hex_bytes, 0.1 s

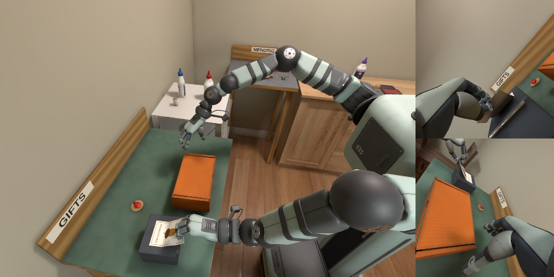R -50 570 615, -2 100 -2, -79 -3 -61, 79, tips 13 -7 104, 17 84 106, 3 86 105, -11 86 102. L -70 596 272, -71 70 7, 70 71 -7, 0, tips 13 -34 103, 18 -43 105, 4 -44 104, -10 -40 102. Base. Camera 714, 1 67 75, 100 -1 0

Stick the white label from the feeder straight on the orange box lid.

80080080080080080005180080080080080080080080080080080080080378F7C8800800800FFF800800800800800800800800800800800800800800800
